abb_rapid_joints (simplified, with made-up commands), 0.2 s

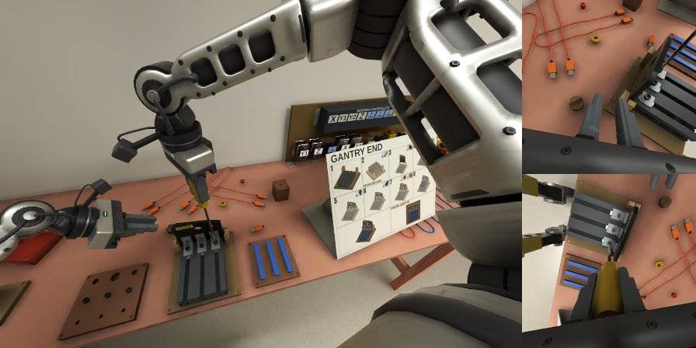R joints 123 13 -118 95 -56 70 137, 412 -19 264, -2 1 -100, 93 36 -2, 25. L joints 49 48 -57 93 -83 59 129, 488 126 131, 15 -70 -70, -98 -20 -1, 18. Torso joints 476. Base. Camera 117 -34 538, 70 -31 -64, -41 -91 0
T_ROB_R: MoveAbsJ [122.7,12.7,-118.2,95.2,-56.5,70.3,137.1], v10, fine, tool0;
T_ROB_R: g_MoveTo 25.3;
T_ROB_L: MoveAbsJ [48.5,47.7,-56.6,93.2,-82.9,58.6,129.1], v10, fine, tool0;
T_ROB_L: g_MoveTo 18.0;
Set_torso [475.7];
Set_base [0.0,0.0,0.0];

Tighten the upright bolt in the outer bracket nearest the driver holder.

T_ROB_R: MoveAbsJ [123.7,12.3,-118.4,95.3,-56.5,70.2,139.9], v20, fine, tool0;
T_ROB_R: g_MoveTo 15.5;
T_ROB_L: MoveAbsJ [48.5,47.8,-56.6,93.3,-82.9,58.5,129.1], v10, fine, tool0;
